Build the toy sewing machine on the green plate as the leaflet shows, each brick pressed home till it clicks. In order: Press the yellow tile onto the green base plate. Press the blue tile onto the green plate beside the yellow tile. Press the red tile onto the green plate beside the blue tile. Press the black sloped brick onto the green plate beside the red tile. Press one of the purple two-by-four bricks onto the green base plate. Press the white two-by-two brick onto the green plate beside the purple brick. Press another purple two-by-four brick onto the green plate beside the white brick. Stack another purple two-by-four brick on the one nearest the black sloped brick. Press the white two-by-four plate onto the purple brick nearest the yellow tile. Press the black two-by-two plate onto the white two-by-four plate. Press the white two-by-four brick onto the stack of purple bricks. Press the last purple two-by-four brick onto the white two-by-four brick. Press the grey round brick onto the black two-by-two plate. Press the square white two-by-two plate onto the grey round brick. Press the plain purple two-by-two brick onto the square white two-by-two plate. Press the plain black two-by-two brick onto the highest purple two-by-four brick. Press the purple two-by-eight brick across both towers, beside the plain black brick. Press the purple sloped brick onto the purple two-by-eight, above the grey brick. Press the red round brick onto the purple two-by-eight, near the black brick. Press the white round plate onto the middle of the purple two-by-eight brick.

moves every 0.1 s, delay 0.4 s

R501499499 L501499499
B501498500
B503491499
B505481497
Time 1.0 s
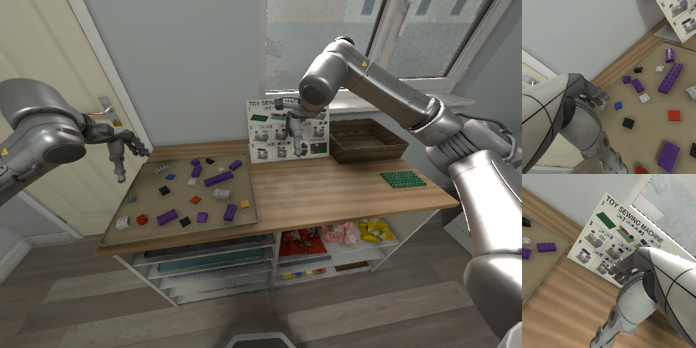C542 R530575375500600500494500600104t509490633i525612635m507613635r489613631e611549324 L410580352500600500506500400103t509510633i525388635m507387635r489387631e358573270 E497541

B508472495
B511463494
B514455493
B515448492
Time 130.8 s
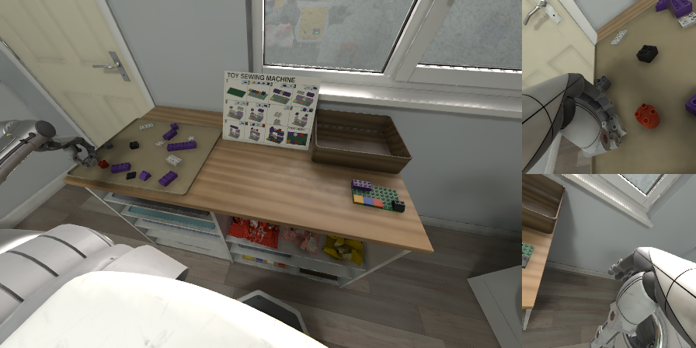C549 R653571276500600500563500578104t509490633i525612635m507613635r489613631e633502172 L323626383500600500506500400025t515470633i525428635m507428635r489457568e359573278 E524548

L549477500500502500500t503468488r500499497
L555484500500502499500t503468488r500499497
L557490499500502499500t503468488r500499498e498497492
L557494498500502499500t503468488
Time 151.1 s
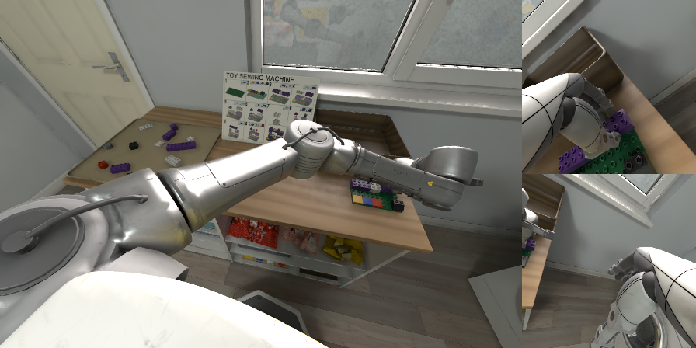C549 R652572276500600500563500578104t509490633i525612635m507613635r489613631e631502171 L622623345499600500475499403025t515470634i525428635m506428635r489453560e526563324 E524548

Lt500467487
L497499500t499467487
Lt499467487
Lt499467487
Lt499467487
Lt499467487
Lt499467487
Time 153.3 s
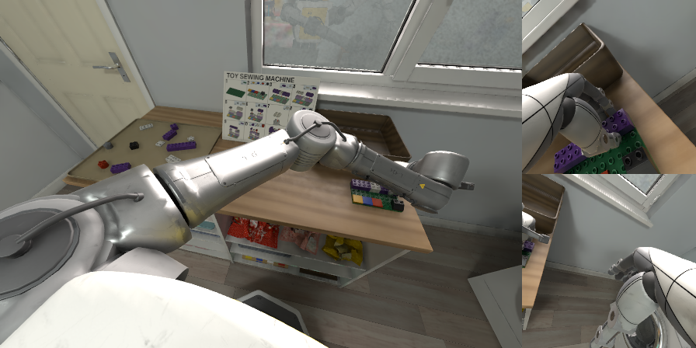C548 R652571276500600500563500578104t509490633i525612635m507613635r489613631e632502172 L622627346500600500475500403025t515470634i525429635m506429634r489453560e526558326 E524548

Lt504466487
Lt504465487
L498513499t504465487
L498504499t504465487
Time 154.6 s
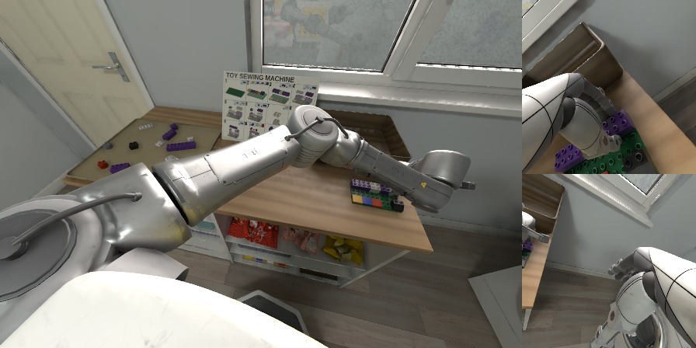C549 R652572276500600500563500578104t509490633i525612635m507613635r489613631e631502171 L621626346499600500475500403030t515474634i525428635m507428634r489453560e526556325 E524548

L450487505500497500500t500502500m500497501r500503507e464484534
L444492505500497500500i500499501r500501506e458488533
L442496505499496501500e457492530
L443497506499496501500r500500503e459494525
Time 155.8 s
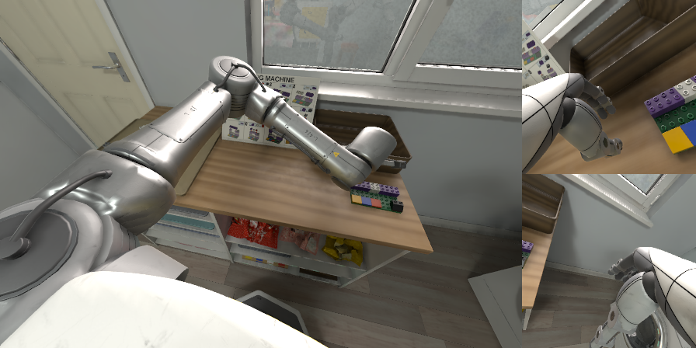C549 R652571276500600500563500578104t509490633i525612635m507613635r489613631e631501171 L570613351501600500485500401042t514479634i525421636m507421635r489457571e485541353 E524548

L445499515500497501500e448494502
L445500516500497501500e447497499
L445499517500496501500e449496495
L446500518499496501500e449495492
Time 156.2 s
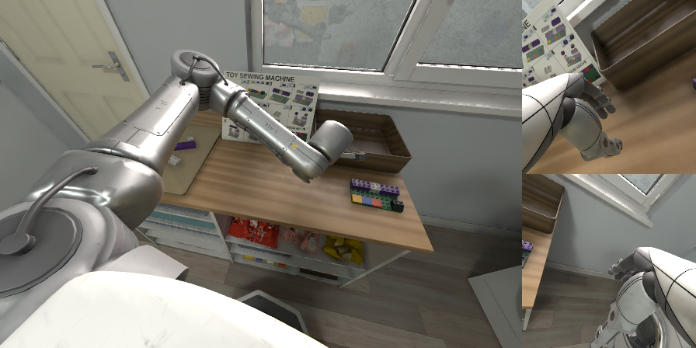C549 R652572276500600500563500578104t509490633i525612635m507613635r489613631e631502171 L547613357501600500491500400042t514479634i525420636m507421635r489457571e464540358 E524548

L446500519500496500500e447496489
L446499518500496500500e448495486
L445500516500497501500e449495482
L446500514500497500500e451494479
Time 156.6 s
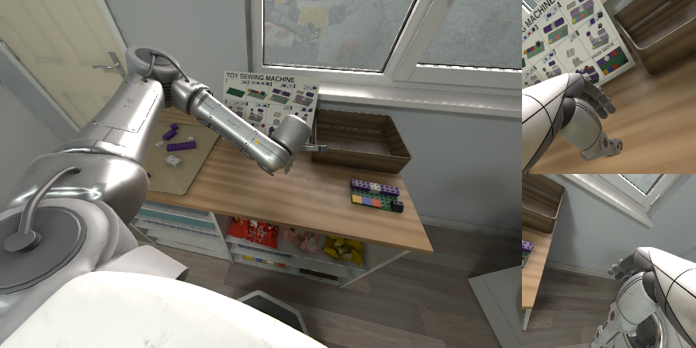C549 R652571276500600500563500578104t509490633i525612635m507613635r489613631e632501171 L524613364500600500496500400042t514479634i525420636m507421635r489457571e442538357 E524548

L446499512500496500500
L444498510500496500500
L443499509500497501500
L444498508500497500500
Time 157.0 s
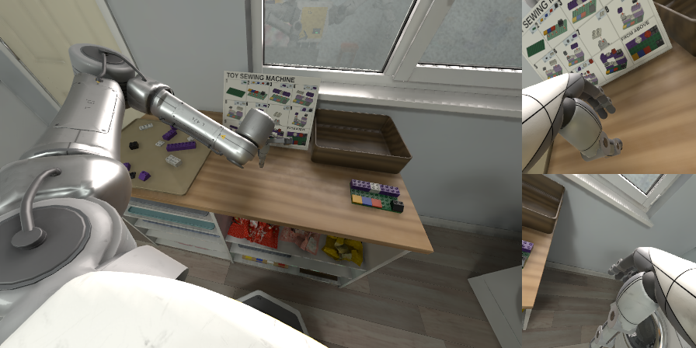C549 R653571276500600500563500578104t509490633i525612635m507613635r489613631e632501171 L502613371500600500500500400042t514479634i525420636m507421635r489457571e419535351 E524548

L444499505500496500500
L444498503500496500500
L444498502500496501500
L444498501500497500500
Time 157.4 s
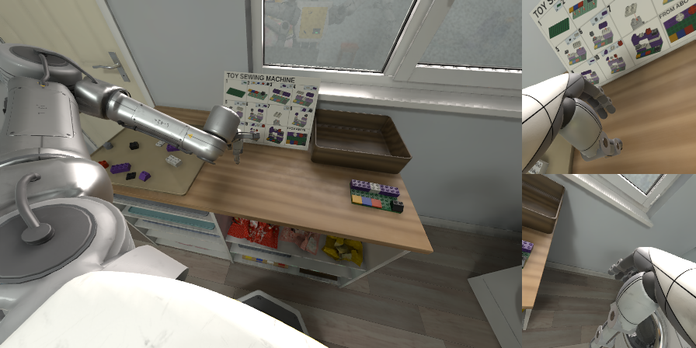C549 R653572276500600500563500578104t509490633i525612635m507613635r489613631e632502171 L479613376500600500505500400042t514479634i525420636m507421635r489457571e398533340 E524548

L444498501500497500500
L443497499500496500500
L444497497500496500500
L444497497500496500500
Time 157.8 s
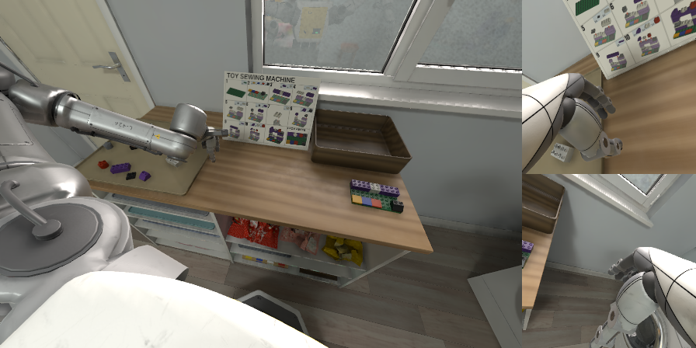C549 R653572276500600500563500578104t509490633i525612635m507613635r489613631e632502171 L456613377500600499511499401042t514479634i525420636m507421635r489457571e382530323 E524548

L444497496500497501500
L444497495500497501500e488491462
L444497495500496500500
L445497495500496500500
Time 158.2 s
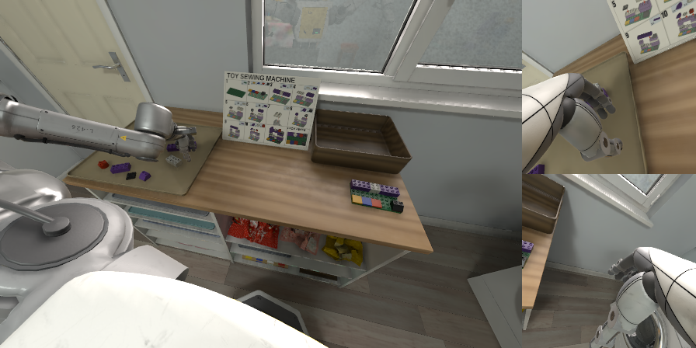C549 R653572276500600500563500578104t509490633i525612635m507613635r489613631e632502171 L432612377500600499515499401042t514479634i525420636m507421635r489457571e372524305 E524548

L444497494500496500500
L444497494500497500500
L444497494500497500500
L445497494501497501500
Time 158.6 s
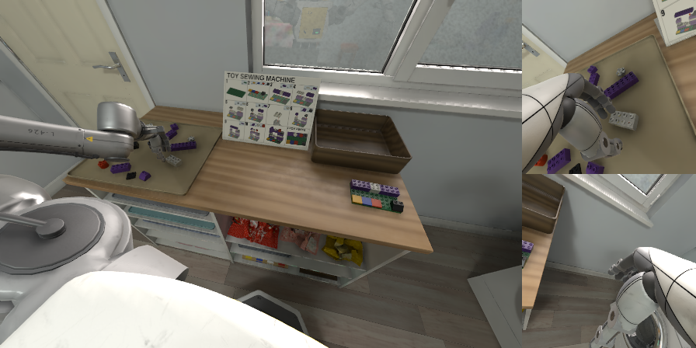C549 R653572276500600500563500578104t509490633i525612635m507613635r489613631e633502172 L409611376500600499520499402042t514479634i525420636m507421635r489457571e366519289 E524548

L446497494501497501500
L449497494e501496489
L454498495500499500500e501497492
L462500496e501497496
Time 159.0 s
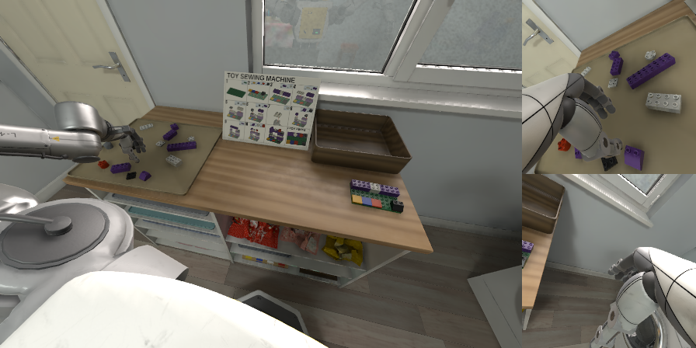C549 R653572276500600500563500578104t509490633i525612635m507613635r489613631e633502172 L385610374500600499525499403042t514479634i525420636m507421635r489457571e365515277 E524548

L469501497e501498500
L478503497
L487505498
L494504498
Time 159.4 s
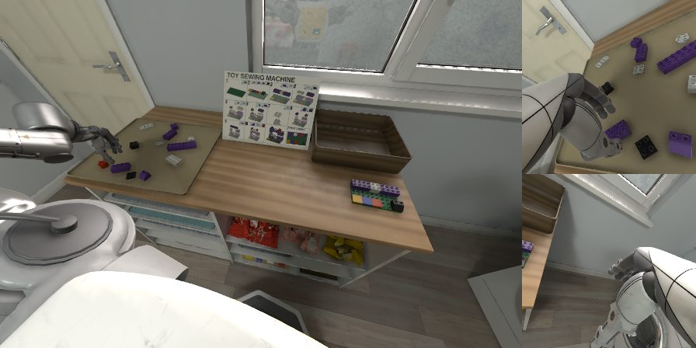C549 R653571276500600500563500578104t509490633i525612635m507613635r489613631e633502172 L365609372500600499527499404042t514479634i525420636m507421635r489457571e366513272 E524548

hold
hold
hold
L500499499
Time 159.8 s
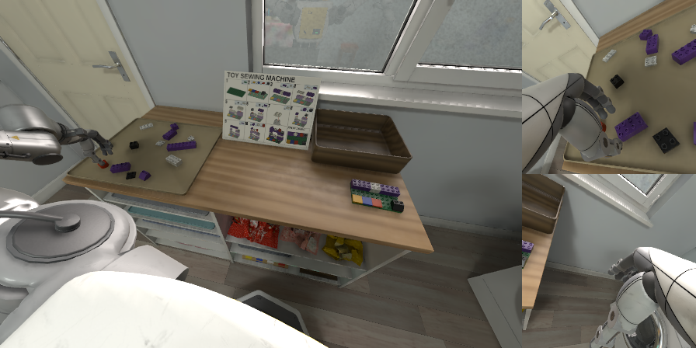C549 R653571276500600500563500578104t509490633i525612635m507613635r489613631e633502172 L357611371500600499527499404042t514479634i525420636m507421635r489457571e366512272 E524548

hold
hold
L501499499
hold
L501499499
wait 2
L502505502
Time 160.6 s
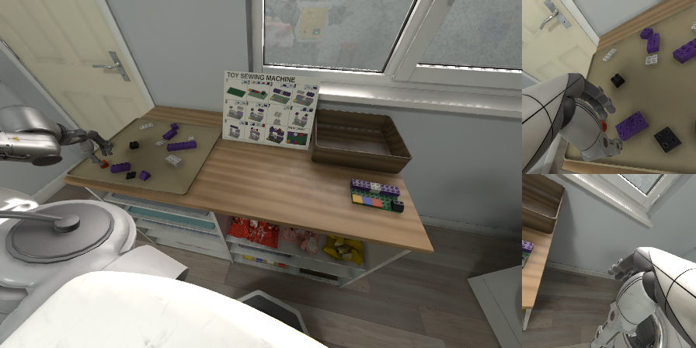C549 R653571276500600500563500578104t509490633i525612635m507613635r489613631e633502172 L356611371500600499527499404042t514479634i525420636m507421635r489457571e366512272 E524548

L504511505
L505518509501499500500
L506523511
L505524508
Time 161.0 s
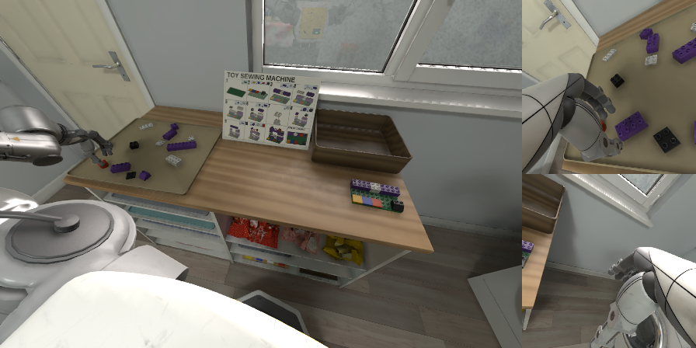C549 R653571276500600500563500578104t509490633i525612635m507613635r489613631e633502172 L357611371500600499527499404042t514479634i525420636m507421635r489457571e366513272 E524548

L503522503t500499501i500503500m500501501
L501516500t501496501i500506500m500504501
L500511499m500505500
L500505499t501495500i500506500m500506500
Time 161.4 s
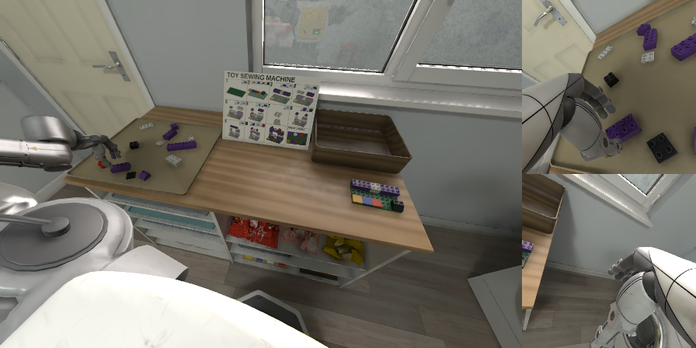C549 R653571276500600500563500578104t509490633i525612635m507613635r489613631e633502172 L359620375500600500528500404042t514479634i525420636m507421635r489457571e365517278 E524548

L500501499t501495500i500506500m500506500e501498504
Lt501495500i500506500m500505500
Lt500500499i500501500m500506500
Lt501487497i499507498m500506498r500500499
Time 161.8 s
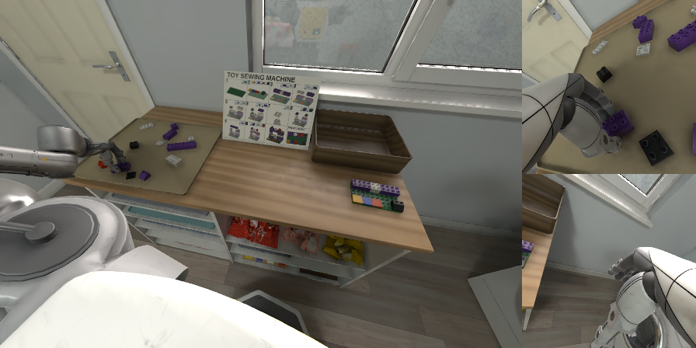C549 R653571276500600500563500578104t509490633i525612635m507613635r489613631e633502172 L359627376500600500528500404034t514475634i525426636m507425635r489457571e364521282 E524548

Lt503473492i498513496m499511495r500500497
Lt504462486i498518493m499515492
Lt504464487r500500497
L500497499t504464486i497519493m499517492r500500497
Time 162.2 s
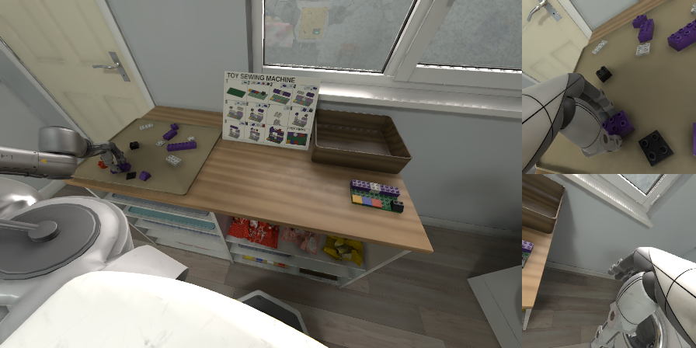C549 R653572276500600500563500578104t509490633i525612635m507613635r489613631e633502172 L359627376500600500528500404029t514475634i526429636m507430636r489457571e364521283 E524548

L501489499t504464486m499517493r500500497
L504481499t504464486i497518494m499516493r500500497
L520479501500501501500t504464486r500499497
L540481504500502500500t504464486r500499497
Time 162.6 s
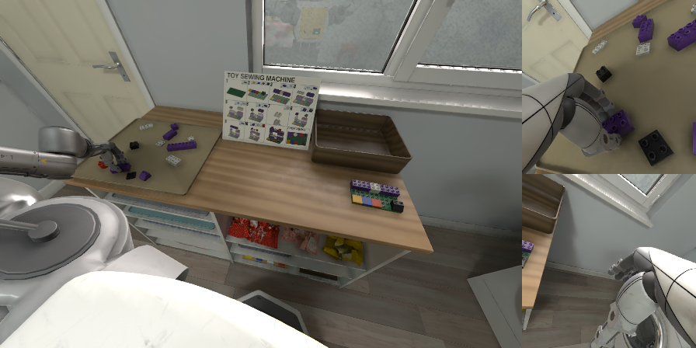C549 R653572276500600500563500578104t509490633i525612635m507613635r489613631e633502172 L359627376500600500528500404025t515472634i526430635m507430635r489457568e364521283 E524548

L552485506500503500500t504464486r500499497
L555488507500504500500t504464486
L556490507500504500500t504464486r500499498
L557490506500504500500t503465486
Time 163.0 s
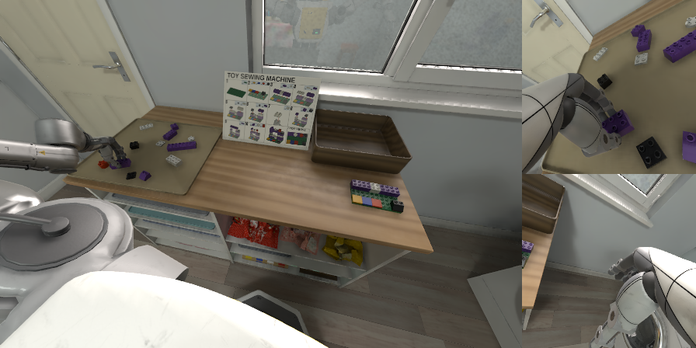C549 R653572276500600500563500578104t509490633i525612635m507613635r489613631e633502172 L365620376500600500527500404025t515471634i525430635m507430635r489456564e365518281 E524548

L557491506500503500500t503465486r500498499
L557491506500503499500t503465486
L557492505500504499500t503465486
L557493504500504500500t503465486
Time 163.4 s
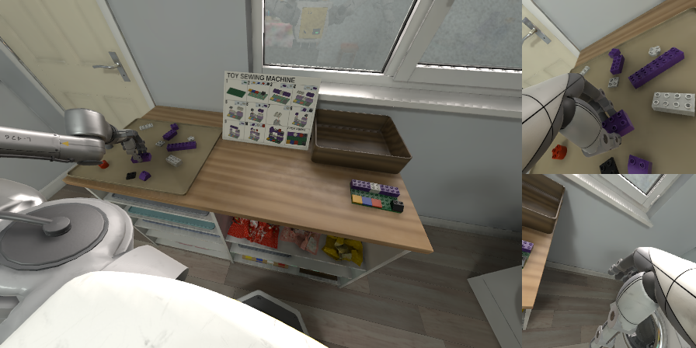C549 R653572276500600500563500578104t509490633i525612635m507613635r489613631e633502172 L388616379499600500522500402025t515471634i525430635m507430635r489455561e365518283 E524548

L557494503500504500500t503465486
L558495502500504499500t503465486
L558496500500504499500t503465486
L557497499500503500500t503465486
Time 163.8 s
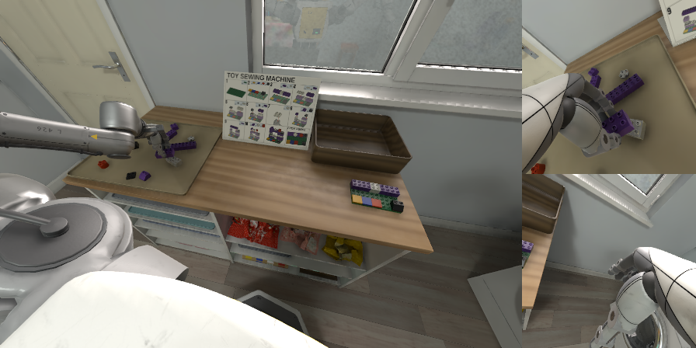C549 R653572276500600500563500578104t509490633i525612635m507613635r489613631e633502172 L412612382500600500517500401025t515471634i525430636m507430635r489453560e367520292 E524548

L557499498500503500500t503465486e523508541
L557500497500504500500t503465486
L558501496500504500500t503465486
L557503494500504500500t503465486
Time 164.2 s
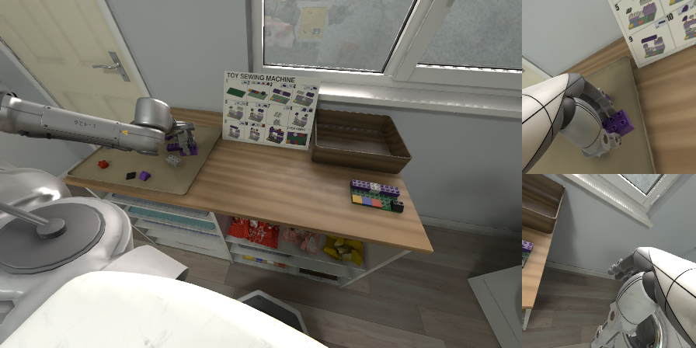C549 R653572276500600500563500578104t509490633i525612635m507613635r489613631e632502171 L436610383500600500512500401025t515471634i525430636m507430635r489453560e372524306 E524548

L557503493500504499500t503465486
L556504492500503499500t502465486e541508539
L556504491500503500500t502465486
L557503490500504500500t502465486
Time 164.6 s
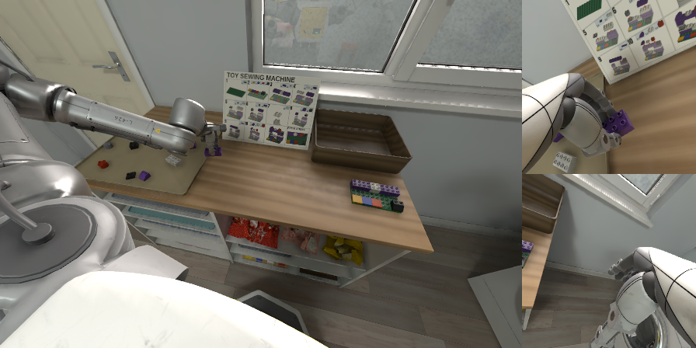C549 R653571276500600500563500578104t509490633i525612635m507613635r489613631e632502171 L460611381499600500507500400025t515471634i525430636m507430635r489453560e382527323 E524548

L556502489500504500500t502465486
L556501489500504499500t502465486e551507527
L556501488500503499500t502465486e554505524
L556500488500503500500t502465486e554506522
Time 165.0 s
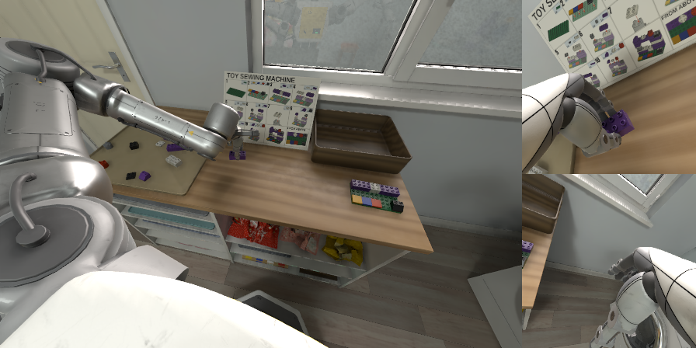C549 R653572276500600500563500578104t509490633i525612635m507613635r489613631e632502171 L484613378499600500502500400025t515471634i525430636m507430635r489453560e399531339 E524548

L555500487500504500500t502465486e554506518
L555500487500504499500t502465486e556506513
L555500487500503499500t502465486e554508510
L555498486500503499500t502465486e556506506
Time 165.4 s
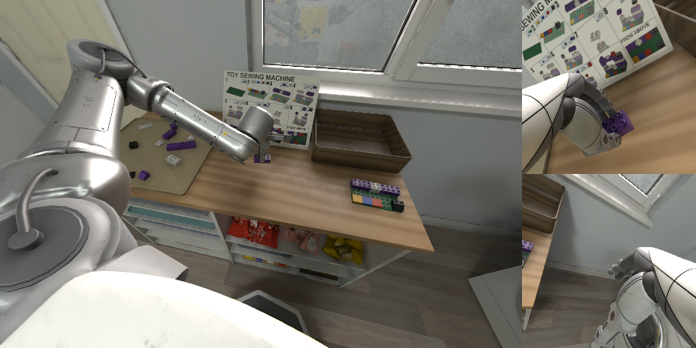C549 R653571276500600500563500578104t509490633i525612635m507613635r489613631e632502171 L508613374500600500497500400025t515471634i525430636m507430635r489453560e420534351 E524548

L555498486501504500500t502465486e556504503
L554498486501504500500t502465486e554505500
L554498486500504499500t502465486e552506497
L554498485500504499500t502465486e551505494
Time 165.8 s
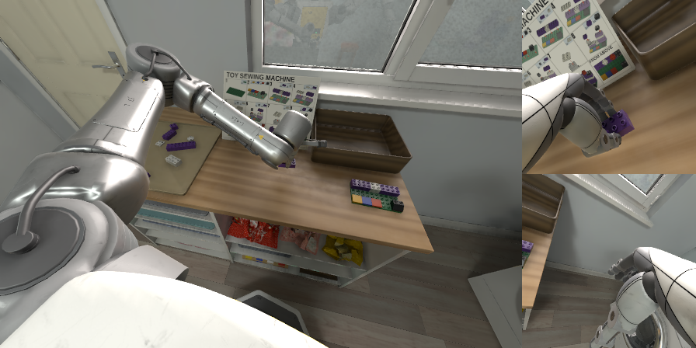C549 R653572276500600500563500578104t509490633i525612635m507613635r489613631e632502171 L532614368500600499492499400025t515471634i525430636m507430635r489453560e442537357 E524548

L554498485500504499500t501465486e553504490
L554497485500503499500t501465486
L554496485501503499500t501465486
L554498485501504499500t501465486e549506482
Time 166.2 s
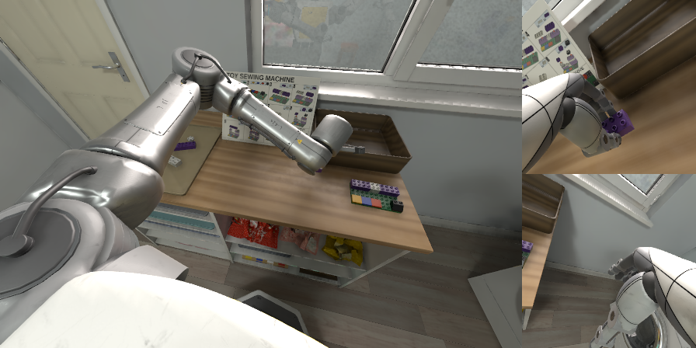C549 R652572276500600500563500578104t509490633i525612635m507613635r489613631e631502171 L556614363499600500487500401025t515471634i525430636m507430635r489453560e465539358 E524548

L554498485500504499500t501465486e550504478
L554497486500504499500t501465486
L554497486501503499500t501465486
L553497486501502498500t501465486
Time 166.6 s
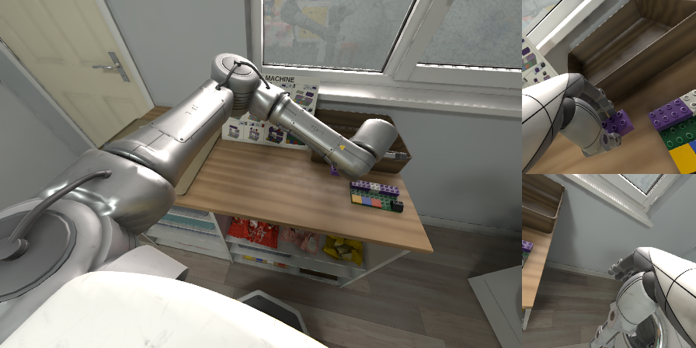C549 R652572276500600500563500578104t509490633i525612635m507613635r489613631e631502171 L579613356499600500482500402025t515471634i525430636m507430635r489453560e487540352 E524548

L548500487t501465486e543508467
L541503489501501499500t501465486
L532506492t501465486
L522510494t501465486
